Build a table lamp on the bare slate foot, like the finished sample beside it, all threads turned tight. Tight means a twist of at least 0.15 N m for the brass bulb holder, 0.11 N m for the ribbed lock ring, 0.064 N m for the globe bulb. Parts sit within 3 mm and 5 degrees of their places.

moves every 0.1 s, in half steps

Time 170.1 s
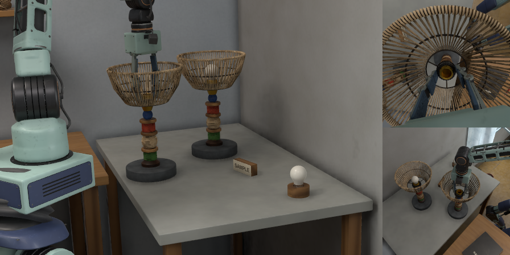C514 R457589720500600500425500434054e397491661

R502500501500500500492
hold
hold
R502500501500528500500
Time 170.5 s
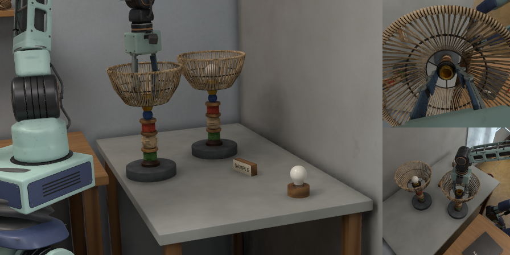C514 R457589720500600500424500435054e397491661

R502500501500552500500
R502500501500562500500
R502500501500560500500
R502500501500550500500
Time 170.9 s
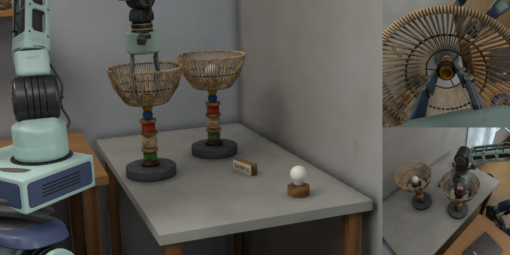C514 R456589720500600500404500473054e395493663

R502500501500540500500
R502500501501534498500
R502500501501532498500e486508509
R502500501501532498500
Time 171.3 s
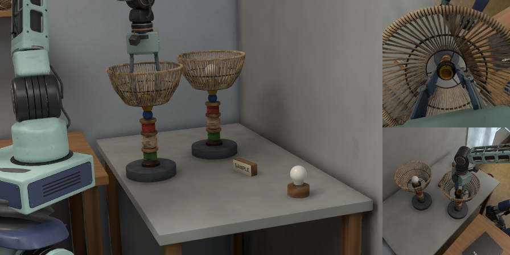C514 R456589720500600500400500495054e393494665

R502500501500530500500
R502500501500520500500
hold
hold
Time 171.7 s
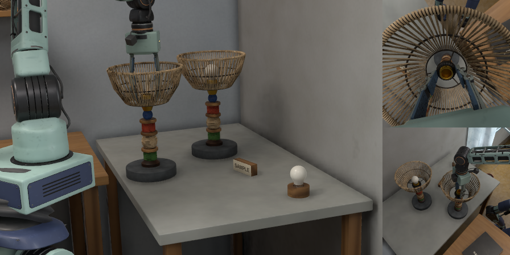C514 R456589720499600500400500508054e392495666

R502500501501502498511
hold
hold
hold
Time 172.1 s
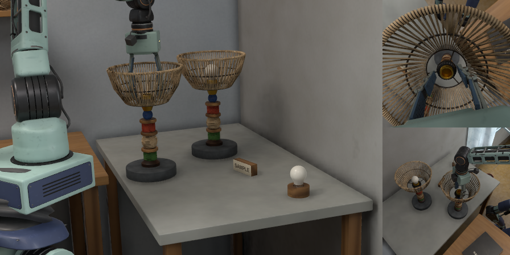C514 R457589720500600500400500509065e391495666

R500496497
R496480495
R494460491
R494432488500494500500
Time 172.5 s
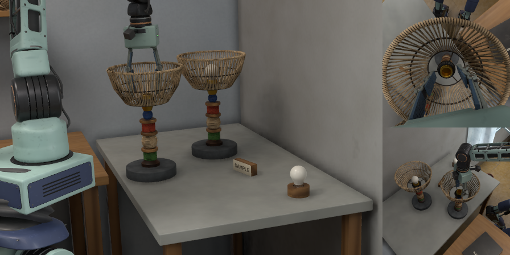C514 R456583718500600500400500508065e391493663

R497412480499488502500
R515406469499480502500
R540416460499474502500
R566438454499472502497
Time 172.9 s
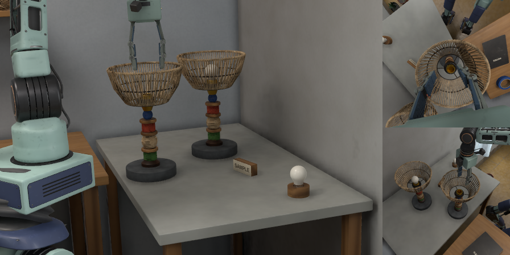C514 R461563711500600501400500492065e395488653

R583462452497470500500
R593480452497470500500
R598494451500470500500
R600508452500470500500
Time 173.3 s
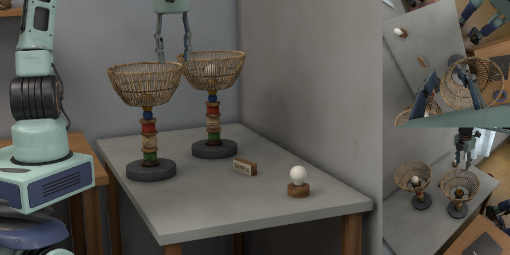C514 R482559700499600500405499469062e405489656

R597518452500472500500
R592534456501472498500e553522529
R588546455500470497500
R581560461498470499500
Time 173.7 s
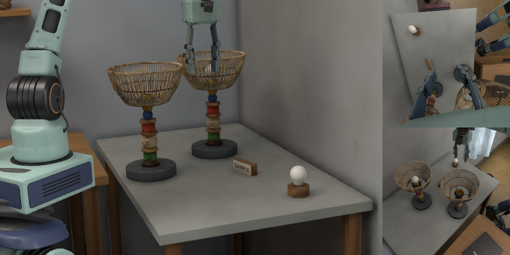C514 R502568691499600500414499449062e418494662

R576568464500470500500
R575572463501470498500
R573570462500470497500
R573568462500470497500
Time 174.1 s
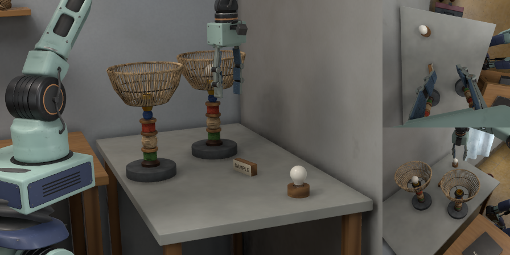C514 R519583683499600500428499431062e432501666

R576570464501470498500
R577570463500472500500
R577568463501472498500
R577568463501470498500
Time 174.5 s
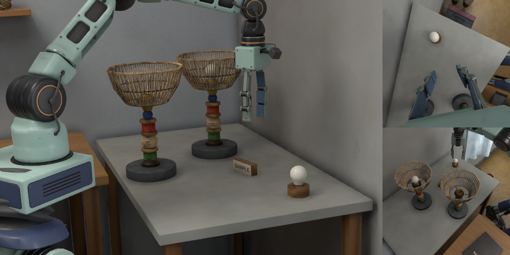C514 R536599675499600500445500417062e449511665

R576566461500470497500
R577568463500470497500
R576568464501472498500e571570481
R572564466500474500500
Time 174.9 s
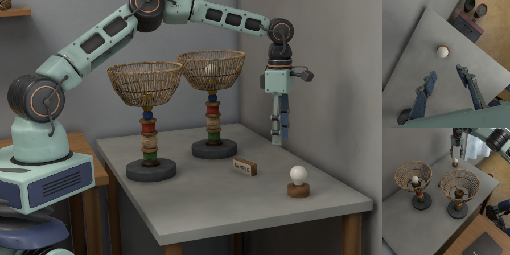C514 R552614666499600500465499406062e465525661

R563556472501476498500
R547540477501484498500
R531524485
R514510495500498497500
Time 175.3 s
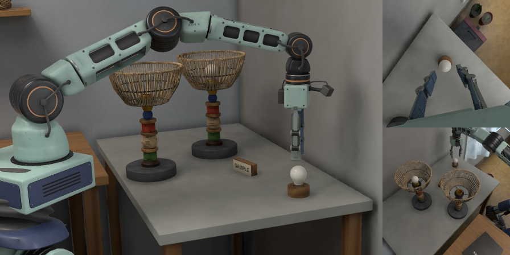C514 R561621662499600500474500403062e476538655

hold
hold
R500500500
hold
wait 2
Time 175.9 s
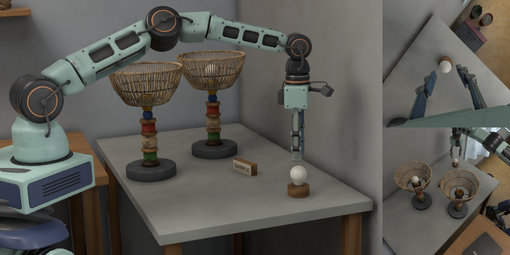C514 R562621662500600500474500403062e475537656

R500516503
R500534503
R500550503
R500554503
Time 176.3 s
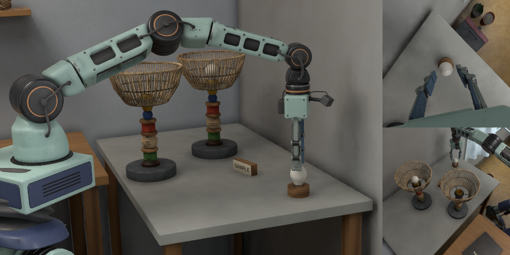C514 R562629663500600500474500403062e476540656

R502546501
R500530500
R500514500
hold
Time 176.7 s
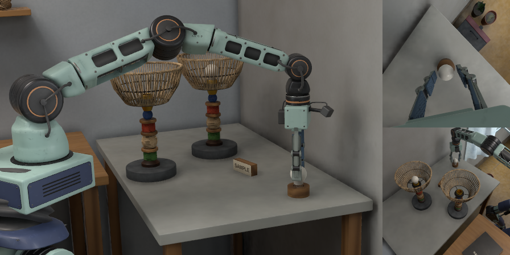C514 R562635663500600500474500403062e477543657

hold
R500498500500500500478
hold
R500500500
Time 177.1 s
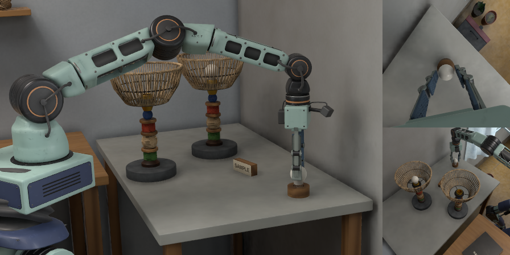C514 R562635663500600500474500403047e477543657

hold
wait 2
R500500500500500500495
hold
hold
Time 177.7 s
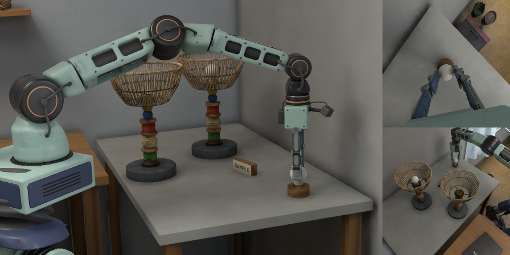C514 R562635663500600500474500403043e477543657

hold
hold
R500486500
R497468500500498500500
R492456504500486500500
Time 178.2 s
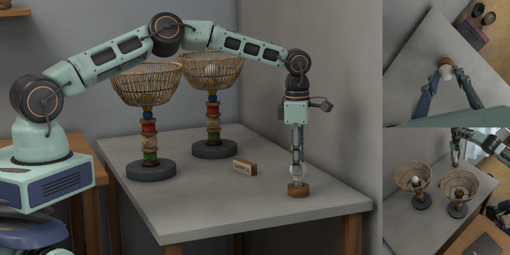C514 R561631663500600500476500403043e476541657

R483448510500470500500
R466436519499448502500
R449424529499428502500
R438420534499420502500
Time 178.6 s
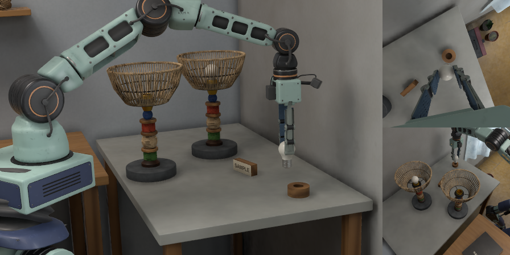C514 R555618667501600500512500401043e469528658

R434422536500418503500e441426509
R433424537499416504500e440432503
R432426539498416503500
R432426539499418502500
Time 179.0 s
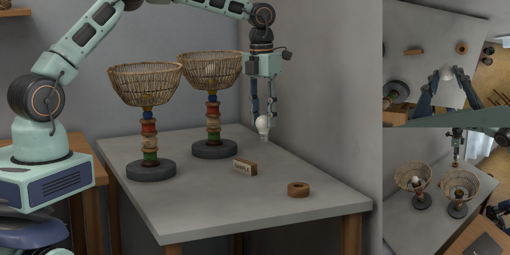C514 R540602675501600500568499427043e456512658

R432426539500416503500
R432428539500416503500
R430430541499418502500
R429430542499418502500
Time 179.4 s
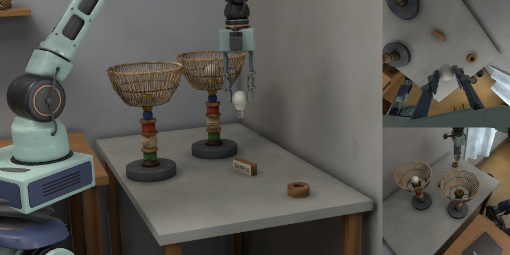C514 R522584685501600500599499490043e443500654

R429430542500416503500
R433430540500418503500
R430428541499418502500
R432430539499418502500
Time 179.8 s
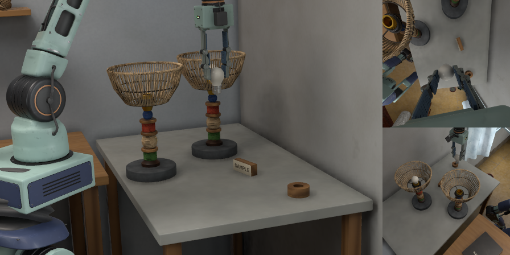C514 R509570692501600500590499543043e433492648

R432430539499416502500
R432428539500416503500
R429428539500418503500
R426440540499418502500
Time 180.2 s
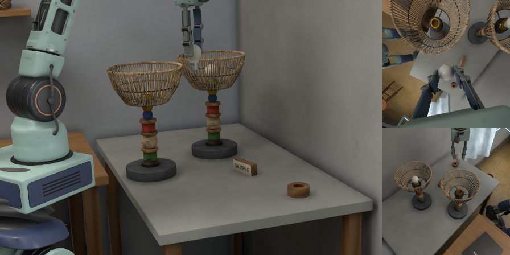C514 R491552701500600500540500592043e426489645

R418456544499418502500
R413484548500418503500
R410514548500416503500
R418542544502418501500
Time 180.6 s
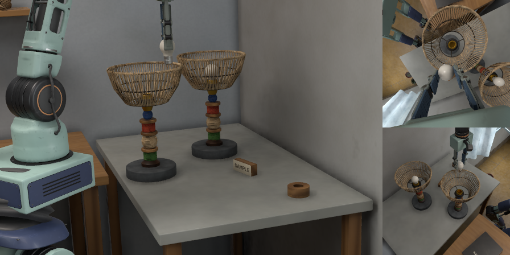C514 R475550710500600500485500599043e420486643

R425558541502418501500
R434564536502424501500
R446560530500434500500
R460544520500458500500
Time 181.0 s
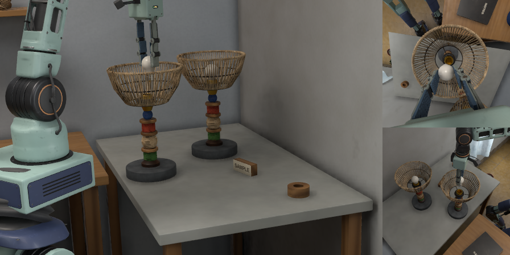C514 R459564719500600500431501573043e417486642

R473530513502480501500
R488514506
hold
hold
hold
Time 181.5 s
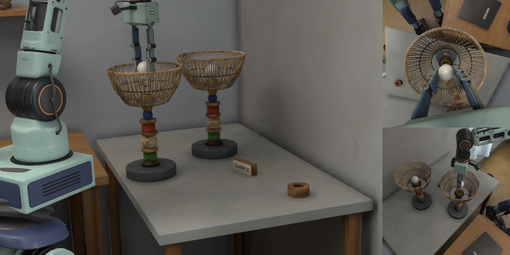C514 R456567720500600500428500569043e416486643

hold
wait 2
R501506498
R502516497
R501524498
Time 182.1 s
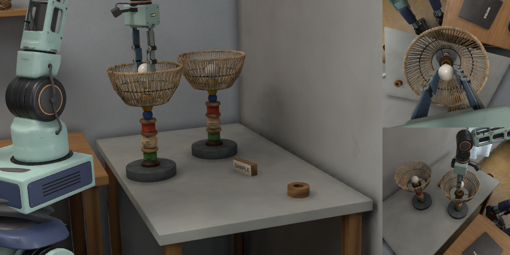C514 R457569720500600500428500569043e416486643

R500526500
R500522500
R500516500
R500514500
